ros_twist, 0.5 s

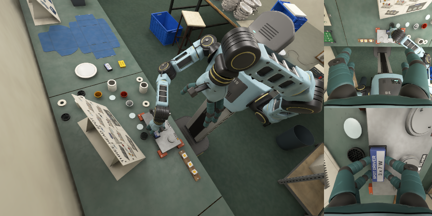R 477 -23 54, 0 1 -100, -100 -1 0, 22, tips 19 -19 129, 19 19 130, -19 19 130, -19 -20 130. L 470 107 539, 0 0 -100, 0 -100 0, 112, tips 19 66 131, 19 -66 131, -19 -66 131, -19 66 131. Base. Camera 783 243 944, -40 -36 -84, -85 49 19

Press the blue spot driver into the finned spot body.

right_twist: {linear: {x: 0.000, y: 0.000, z: 0.003}, angular: {x: 0.00, y: 0.00, z: 0.00}}
right_gripper: {position: 0.007}
right_thumb: {thumb_x: 0.000, thumb_y: 0.000, thumb_z: 0.000}
right_index: {index_x: 0.000, index_y: 0.000, index_z: 0.000}
right_middle: {middle_x: 0.000, middle_y: 0.000, middle_z: 0.000}
right_ring: {ring_x: 0.000, ring_y: 0.000, ring_z: 0.000}
left_twist: {linear: {x: -0.001, y: 0.000, z: 0.001}, angular: {x: 0.00, y: 0.00, z: 0.00}}
left_gripper: {position: 0.112}
left_thumb: {thumb_x: 0.000, thumb_y: 0.000, thumb_z: 0.000}
left_index: {index_x: 0.000, index_y: 0.000, index_z: 0.000}
left_middle: {middle_x: 0.000, middle_y: 0.000, middle_z: 0.000}
left_ring: {ring_x: 0.000, ring_y: 0.000, ring_z: 0.000}
cmd_vel: {linear: {x: 0.000, y: 0.000}, angular: {z: 0.000}}
